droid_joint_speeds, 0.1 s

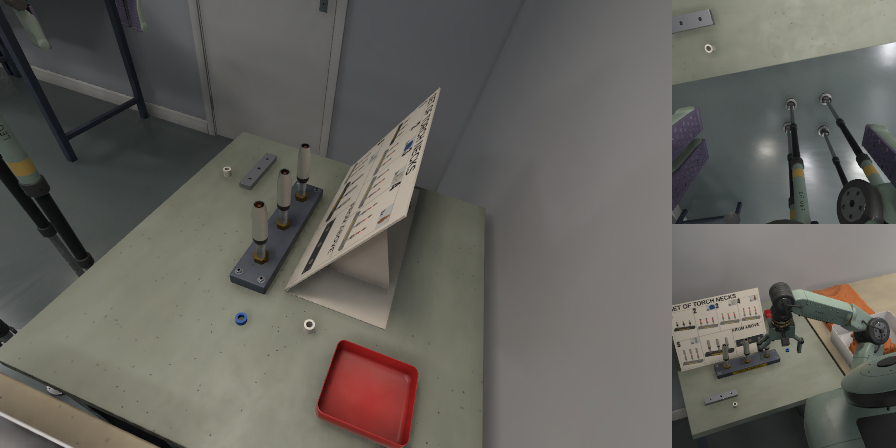R joints 31 123 -51 100 -46 115 -88, 504 189 331, 0 0 -100, 0 -100 0, 120. Torso joints 618. Base. Camera 1036 -100 526, -26 65 -71, 86 49 14

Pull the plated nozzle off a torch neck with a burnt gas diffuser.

[-0.01, 0.01, -0.01, -0.01, 0.00, 0.00, 0.00, 0.00, 0.000, 0.187, 0.131, 0.00]
